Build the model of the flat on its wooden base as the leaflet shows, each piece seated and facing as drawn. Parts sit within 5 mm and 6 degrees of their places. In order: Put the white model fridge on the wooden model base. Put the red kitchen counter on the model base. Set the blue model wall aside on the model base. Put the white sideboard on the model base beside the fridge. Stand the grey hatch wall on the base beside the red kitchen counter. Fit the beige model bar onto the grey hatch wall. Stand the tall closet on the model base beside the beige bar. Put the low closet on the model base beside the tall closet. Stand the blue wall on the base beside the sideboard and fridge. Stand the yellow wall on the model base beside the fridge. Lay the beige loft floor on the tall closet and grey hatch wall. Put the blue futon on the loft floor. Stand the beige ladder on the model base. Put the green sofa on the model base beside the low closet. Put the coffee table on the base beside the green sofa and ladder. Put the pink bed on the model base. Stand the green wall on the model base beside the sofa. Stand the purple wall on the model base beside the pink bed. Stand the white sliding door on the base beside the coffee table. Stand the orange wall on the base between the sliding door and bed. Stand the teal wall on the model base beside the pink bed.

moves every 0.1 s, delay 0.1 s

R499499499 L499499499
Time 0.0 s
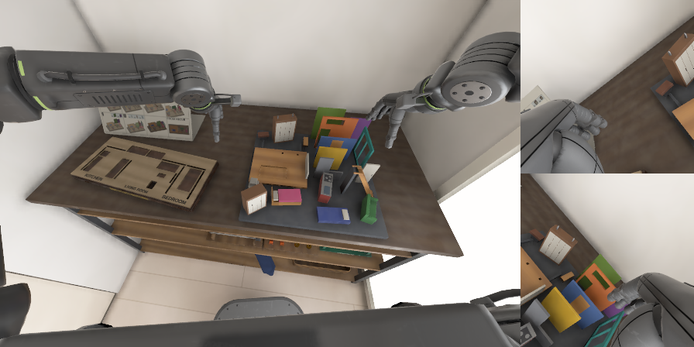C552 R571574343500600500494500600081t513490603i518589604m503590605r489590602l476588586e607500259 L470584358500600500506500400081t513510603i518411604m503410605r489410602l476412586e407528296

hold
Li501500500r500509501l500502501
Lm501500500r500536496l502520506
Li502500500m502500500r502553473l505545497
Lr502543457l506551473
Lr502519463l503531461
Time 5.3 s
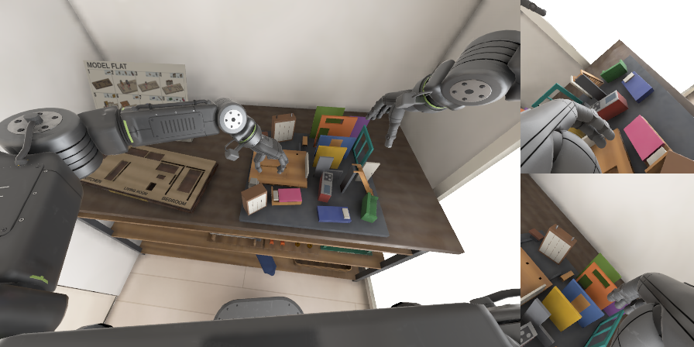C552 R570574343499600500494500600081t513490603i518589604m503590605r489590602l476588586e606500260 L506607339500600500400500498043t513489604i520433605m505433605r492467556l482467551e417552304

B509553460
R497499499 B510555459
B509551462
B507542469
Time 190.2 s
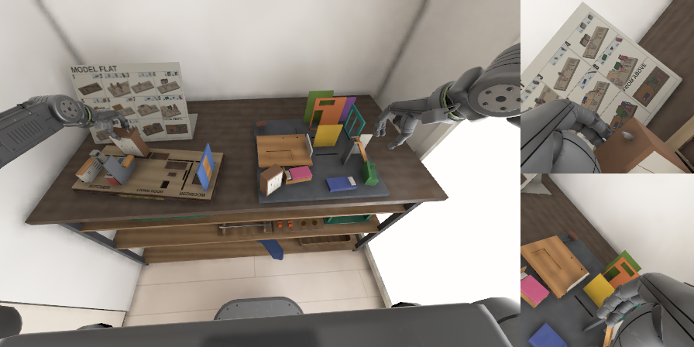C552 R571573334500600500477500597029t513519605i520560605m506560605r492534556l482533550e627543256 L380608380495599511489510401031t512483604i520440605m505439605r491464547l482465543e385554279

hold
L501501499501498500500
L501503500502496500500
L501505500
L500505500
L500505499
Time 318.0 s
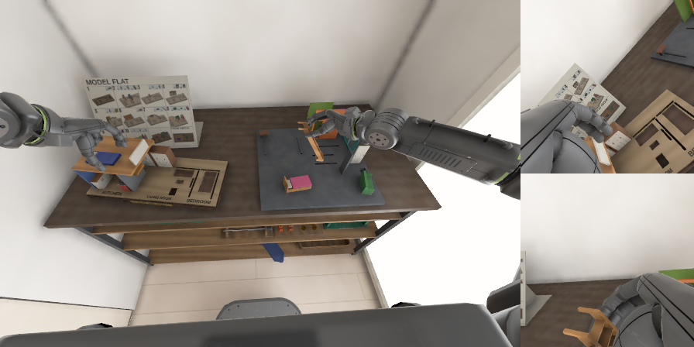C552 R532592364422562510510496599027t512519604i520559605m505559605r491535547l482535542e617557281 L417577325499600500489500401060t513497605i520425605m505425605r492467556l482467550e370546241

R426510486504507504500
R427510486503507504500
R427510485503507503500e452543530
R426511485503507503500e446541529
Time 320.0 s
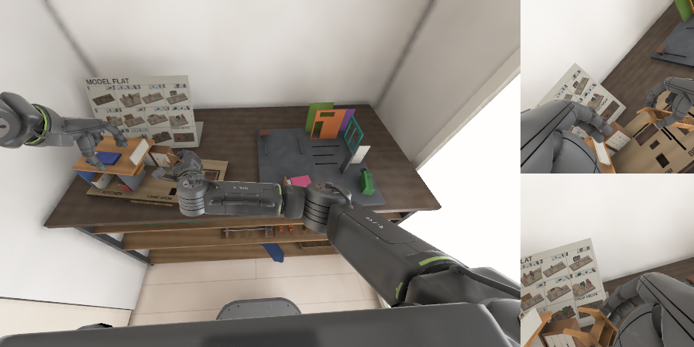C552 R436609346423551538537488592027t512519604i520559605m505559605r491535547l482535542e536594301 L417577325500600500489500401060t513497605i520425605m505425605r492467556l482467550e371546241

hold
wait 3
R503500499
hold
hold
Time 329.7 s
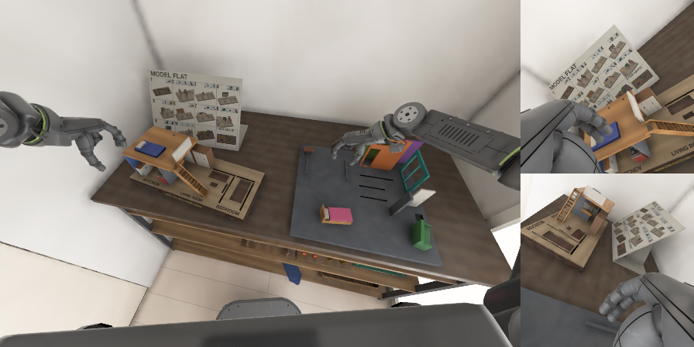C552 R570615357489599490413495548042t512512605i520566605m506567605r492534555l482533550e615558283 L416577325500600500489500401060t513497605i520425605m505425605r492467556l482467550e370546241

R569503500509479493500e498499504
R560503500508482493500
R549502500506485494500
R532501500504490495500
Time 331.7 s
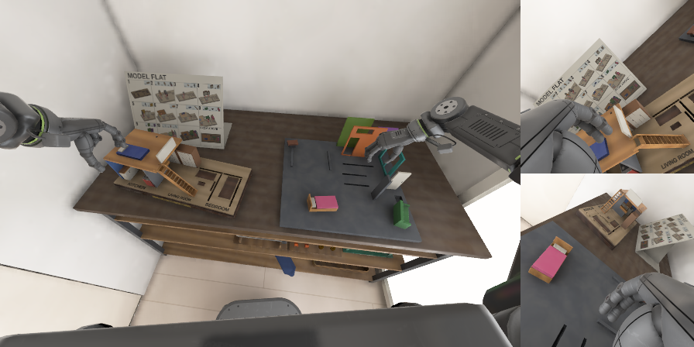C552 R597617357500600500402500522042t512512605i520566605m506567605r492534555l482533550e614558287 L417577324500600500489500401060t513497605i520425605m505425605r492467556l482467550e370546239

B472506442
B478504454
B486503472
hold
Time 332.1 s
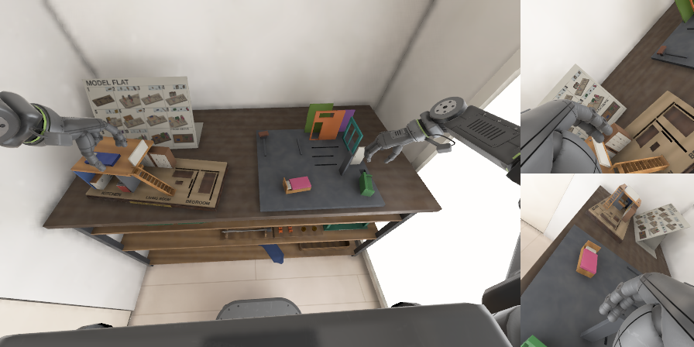C552 R597617359500600500402500522042t512512605i520566605m506567605r492534555l482533550e614558287 L416577326499600500489500401060t513497605i520425605m505425605r492467556l482467550e370546242

hold
hold
hold
hold
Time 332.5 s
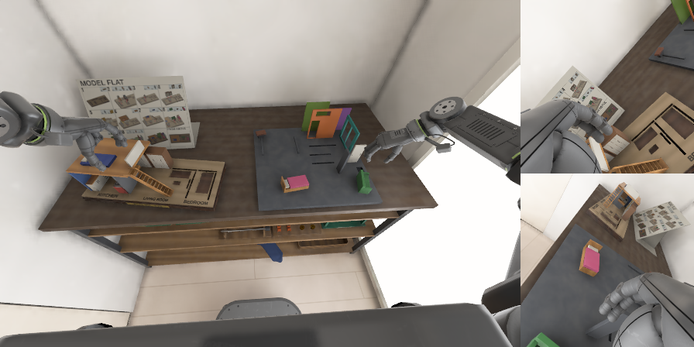C552 R597617358500600500402500522042t512512605i520566605m506567605r492534555l482533550e615558283 L417577325500600500489500401060t513497605i520425605m505425605r492467556l482467550e370546241

R500511497t500502500i500499500m500498500
R499524499t500508500i500493500m500492500
R498537500t500503500i500497501m500497500
R498543500500499500500t501507499i500497500m500497499r500500499
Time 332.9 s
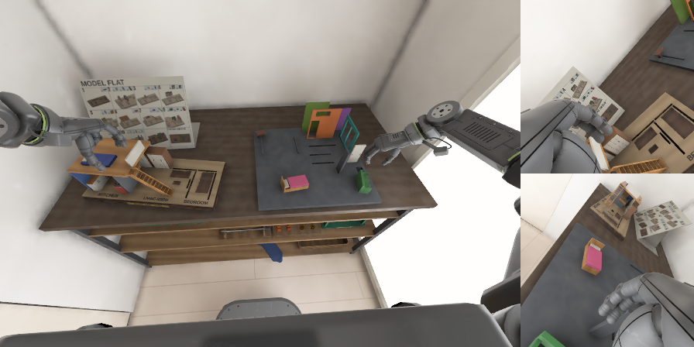C552 R597621358500600500402500522034t512516605i520562605m506562605r492534555l482533550e614559285 L416577325499600500489500401060t513497605i520425605m505425605r492467556l482467550e370546241

R499541499t500502500i500498500m500497500r500500501
R499535499t500504500i500494500m500495500r500500501
R500523499t500503500
R499513499t500505499i500498499r500500499
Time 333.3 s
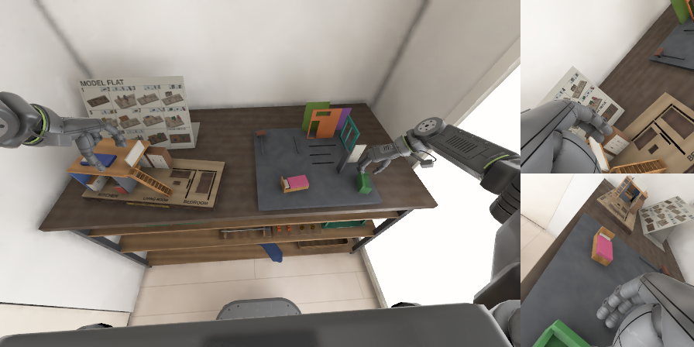C552 R596633358500600500402500521026t513520605i520558606m506558605r492534556l482533550e611565287 L416577325499600500489500401060t513497605i520425605m505425605r492467556l482467550e370546241

Rt501512497i499495498m500495498r500500498l501501499
Rt500501500i500499500m500499500r500500499l501500500
Rt500504499i500496500m500497499
Rt499495502i500502501m500502501r500500501l500500501
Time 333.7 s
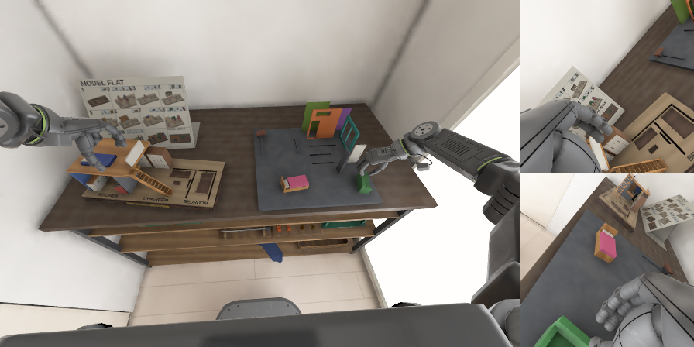C552 R596636358500600500402500521016t513526603i520555605m506555604r492534555l482533549e610567288 L416577325499600500489500401060t513497605i520425605m505425605r492467556l482467550e370546241

R500500499m500501501
R500507499
R500516499t500499500
R500522499
R500523499
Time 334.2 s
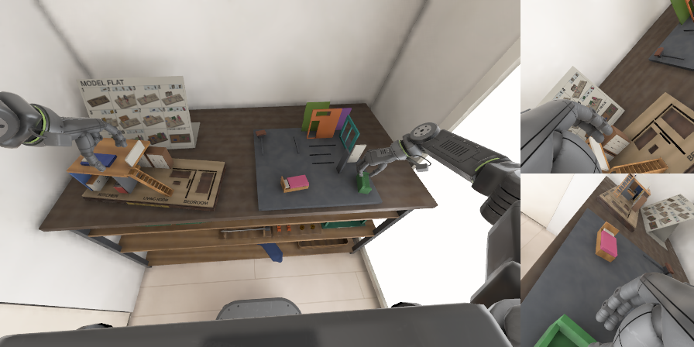C552 R596638358500600500402500521021t512523605i519556605m506556605r492534556l482533550e609568288 L416577325499600500489500401060t513497605i520425605m505425605r492467556l482467550e370546241

R499517499
R500509499
hold
Rt500503500i500497500m500497500
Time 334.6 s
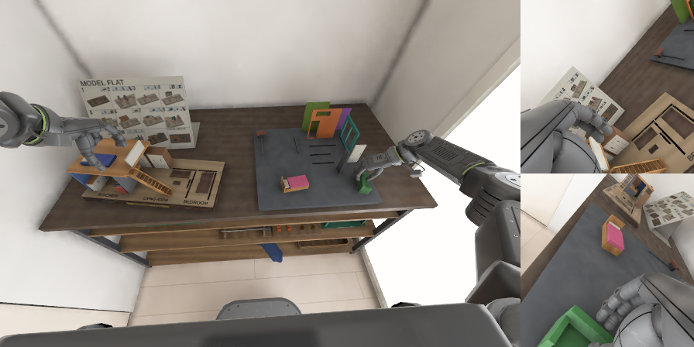C552 R596644358500600500402500521021t512523604i519556605m506556605r492534556l482533550e607571290 L416577325499600500489500401060t513497605i520425605m505425605r492467556l482467550e370546241

Rt500505500i500495500m500494500
Rt500505500
Rt500505500i500495500m500494500
Rt500505500i500495500m500494500
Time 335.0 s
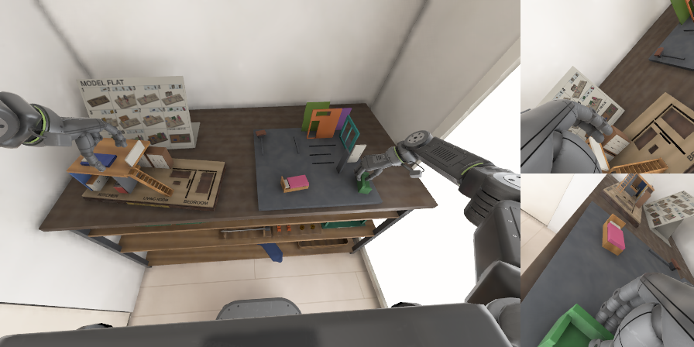C552 R596644358500600500402500521012t512527605i519552605m506551606r492534556l482533550e607572290 L416577325499600500489500401060t513497605i520425605m505425605r492467556l482467550e370546241

Rt500505500i500495500m500494500
Rt500500499i500495500m500499499
Rt500503499i500499499m499497498
Rt501510497i499497498m499494497r500500499l500500499
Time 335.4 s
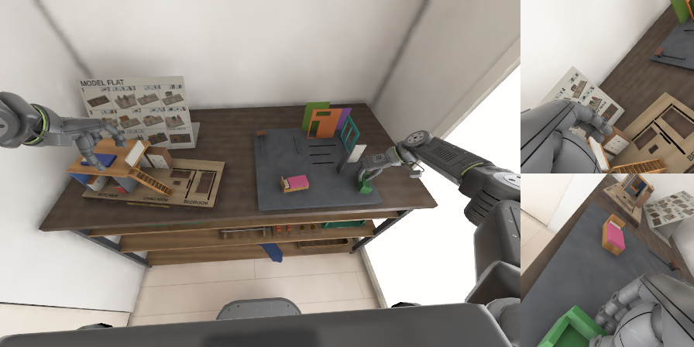C552 R596644358500600500402500521006t512529605i520548606m506547606r492534556l482533550e607572290 L417577325500600500489500401060t513497605i520425605m505425605r492467556l482467550e370546241

Rt502518494i499495497m499492496r500500497l500500498
Rt502520492i499492497m499490496
Ri499491497l501500498
Rt502518493r500500498l501501498
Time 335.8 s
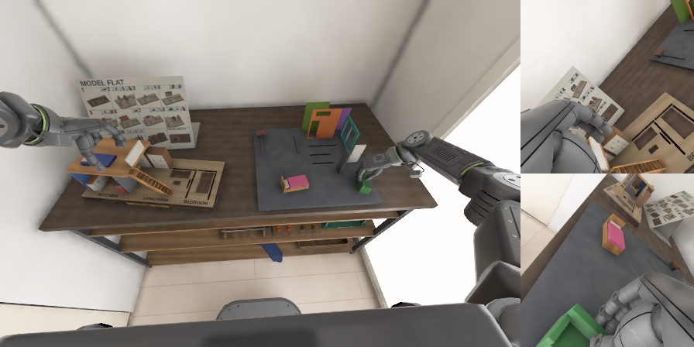C552 R596644358500600500402500521004t513530604i520548605m505547605r492534553l482533548e607572290 L416577325499600500489500401060t513497605i520425605m505425605r492467556l482467550e370546241

Rm500490495r500500498
Rr500500498l500500498
hold
Rr500500498l500500498
R500498499
R500490499
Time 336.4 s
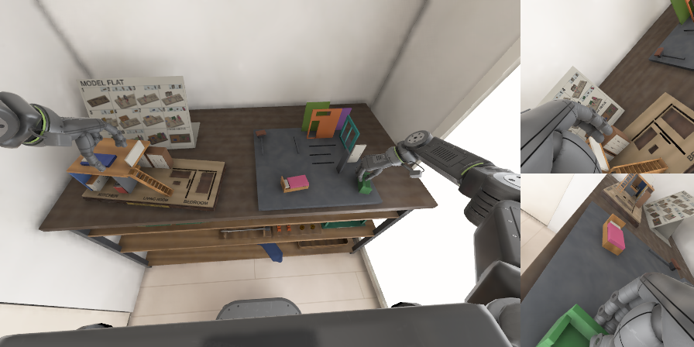C552 R596644358500600500402500521004t513530604i520547605m505546606r492533550l482534545e607572290 L416577325499600500489500401060t513497605i520425605m505425605r492467556l482467550e370546241

R499479499r500501498l500501499e507486497
R495464501500503500500e513477493
R490450502500508500500
R483441505500514500500
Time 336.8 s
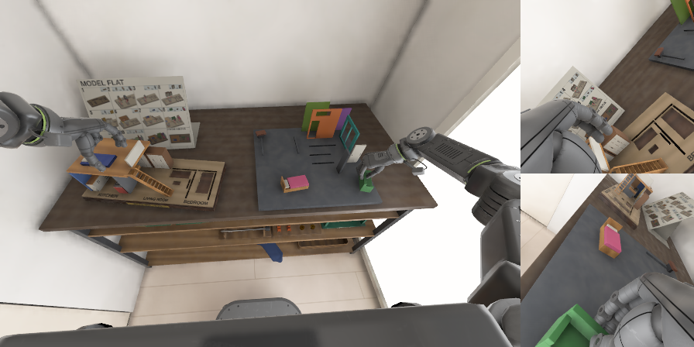C552 R596639358500600500402500521004t513530604i520547605m505546606r492534548l482535544e609568288 L416577325499600500489500401060t513497605i520425605m505425605r492467556l482467550e370546241

R476436507499520500500
R472436509499523500500
R470440509499525500500t501518493r500501499l500501499
R469449510499526500500
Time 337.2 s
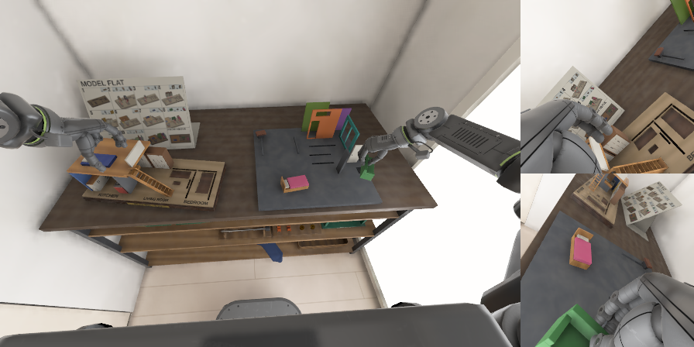C552 R590621361501600499408501538004t513530604i520547605m505546606r492534548l482535543e615559283 L416577325499600500489500401060t513497605i520425605m505425605r492467556l482467550e370546241

R469460510499526500500
R469474510499526500500e500485502
R468486510499526501500e498487504
R468494510499526501500
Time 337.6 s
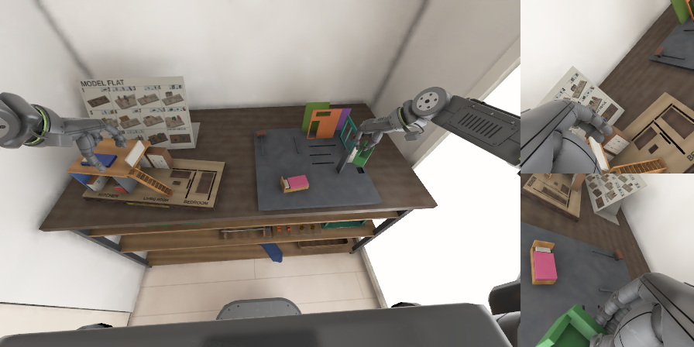C552 R581608364502600497422503562004t513530604i520547605m505546606r492535547l482536543e617553281 L416577325499600500489500401060t513497605i520425605m505425605r492467556l482467550e370546241

R469498510499526501500
R469500510499526500500
R469501510499526500500
R469502510499526500500
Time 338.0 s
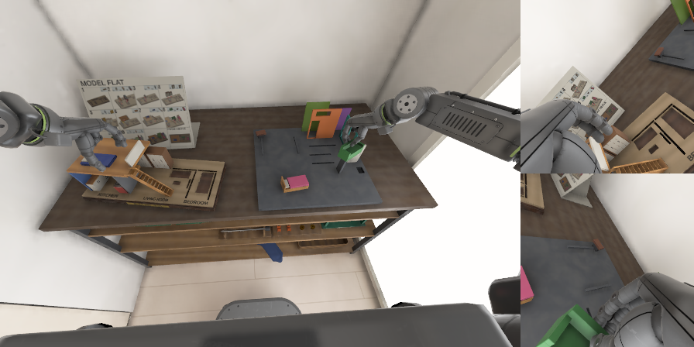C552 R571606368500600496442504581004t513530604i520547605m505546606r492535547l482536543e615550284 L416577325499600500489500401060t513497605i520425605m505425605r492467556l482467550e370546241

R469502510500527500500
R469502510500527500500
R469501510500527501500
R469501510499526501500
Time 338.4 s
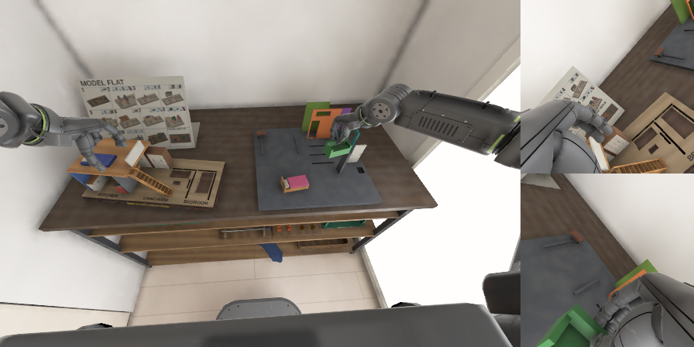C552 R562607371499600494467505594004t513530604i520547605m505546606r492535547l482536543e611548290 L417577325499600500489500401060t513497605i520425605m505425605r492467556l482467550e370546241

R469502510499526500500e473495526
R469502510499526500500i497491496m499491495r499501500
R470502510499527500500
R470502510499527500500
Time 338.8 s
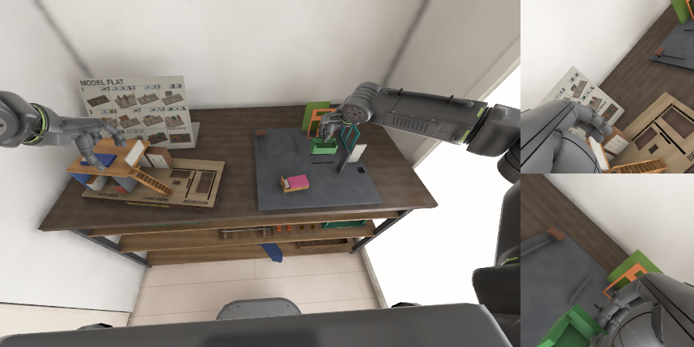C552 R552608374497600493494507600004t513530604i520547605m505546606r492535547l482536543e603547297 L417576325499600500489500401060t513497605i520425605m505425605r492467556l482467550e370546241

R470503510500526500500
R470503510500526501500
R470504510500526501500
R470504510500526501500
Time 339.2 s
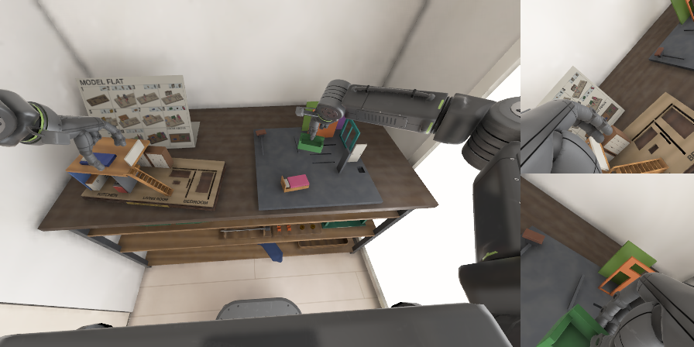C552 R543609378495600493522508597004t512530604i519547605m505546605r491536547l482536543e593547305 L417576325499600500489500401060t513497605i520425605m505425605r492467556l482467550e371546241

R469504509499526501500e453499522
R469504509499526501500e448492521
R470504509499526501500e446489518
R471504509500526501500e443489516
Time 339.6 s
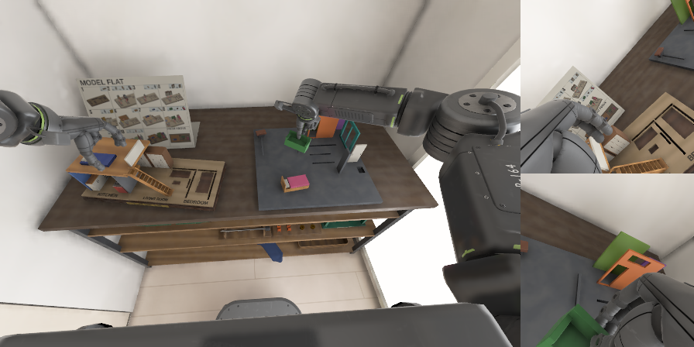C552 R533611381492599494548509587004t512530604i519547605m505546605r491536547l482536543e580547312 L417576325499600500489500401060t513497605i520425605m505425605r492467556l482467550e371546241

R472503509500525500500e443494512
R475502508500522500500e446496509
R479502506500519500500e454500505
R486500504e467499503
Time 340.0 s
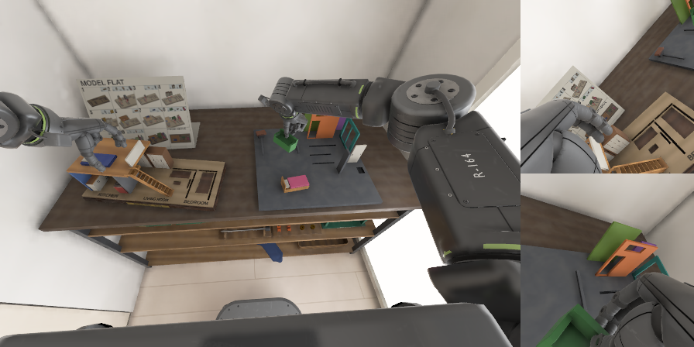C552 R524613384490599495569511571004t512530604i519547605m505546605r491536547l482536543e563545316 L417577325500600500489500401060t513497605i520425605m505425605r492467556l482467550e371546241

R493499502501507500500t500518493m500491496
R498499500
hold
hold
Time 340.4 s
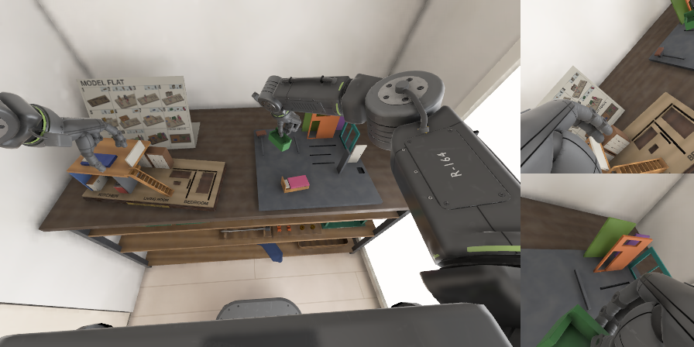C552 R520613386489599497577510563004t512530604i519547605m505547606r491536547l482536543e556545316 L417577325500600500489500401060t513497605i520425605m505425605r492467556l482467550e371546241

hold
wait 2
R502499499
R503499499
hold
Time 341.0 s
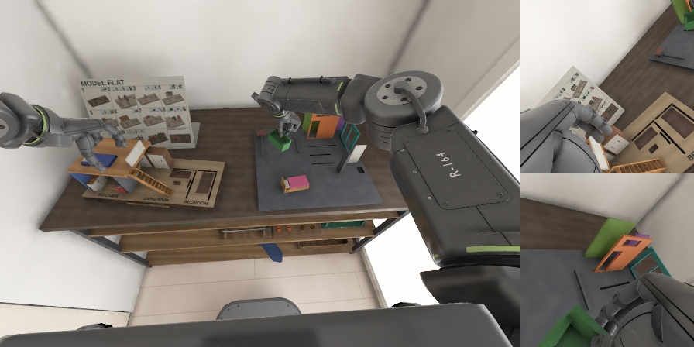C552 R520613386489599497577510563004t512530604i519547605m505547606r491536547l482536543e555545316 L417577325500600500489500401060t513497605i520425605m505425605r492467556l482467550e371546241

hold
hold
hold
B500499502
B501497510
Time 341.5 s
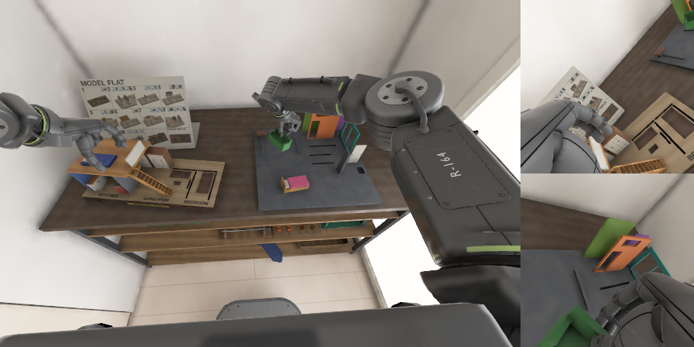C552 R521613386489599497577510563004t512530604i519547605m505547606r491536547l482536543e556545316 L417577325500600500489500401060t513497605i520425605m505425605r492467556l482467550e371546241

B502494521
B503491533
B504488544
B505486553
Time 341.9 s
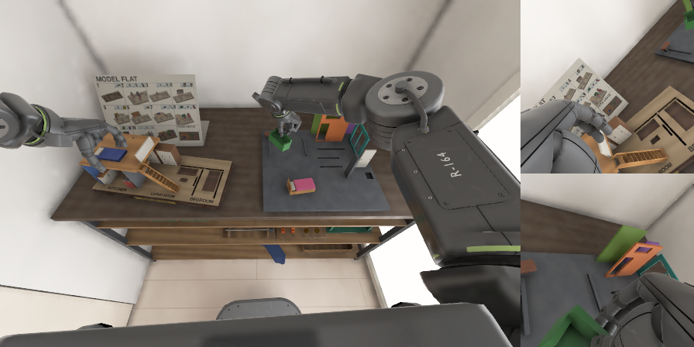C552 R521613386489599497577510563004t512530604i519547605m505547606r491536547l482536543e557545315 L417577325500600500489500401060t513497605i520425605m505425605r492467556l482467550e371546243

B505484561
B506482569
B507480575
B508479578
